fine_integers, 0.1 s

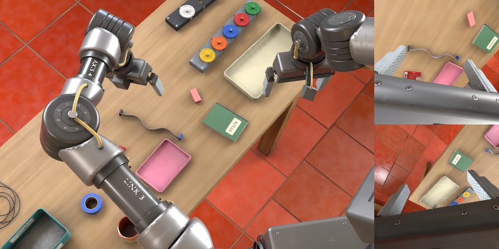R 457 20 314, 0 0 -100, 0 100 0, 110. L 601 355 143, 0 -26 -97, -46 -86 23, 110. Camera -38 358 1314, 40 -9 -91, -15 -99 2
45670,1964,31443,10,-31412,9,11000,60055,35474,14289,28075,-6826,935,11000

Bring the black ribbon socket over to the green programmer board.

45659,2003,31444,8,-31410,9,11000,60206,38186,15566,29383,-7244,383,11000
